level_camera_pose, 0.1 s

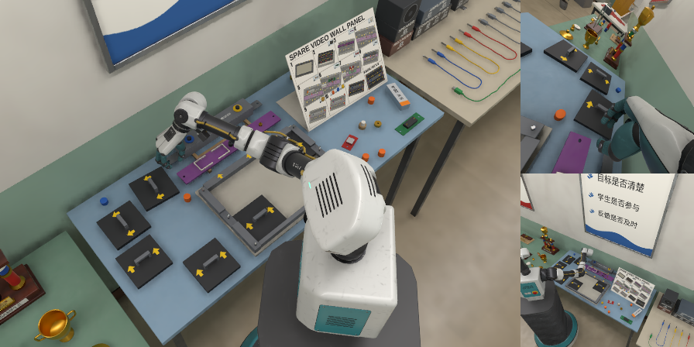R -292 1264 921, 0 100 1, -85 1 -53, 26, tips 15 26 124, 24 67 125, 7 68 125, -10 40 66, -21 39 59. Base. Camera 1367, -1 82 57, 100 1 0
R427816480500600501415501447026t500500500i500500500m500500500r500500500l500500500 B500500500

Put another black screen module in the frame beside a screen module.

Rt500499500i500500501m500501500r500500499 B528513520
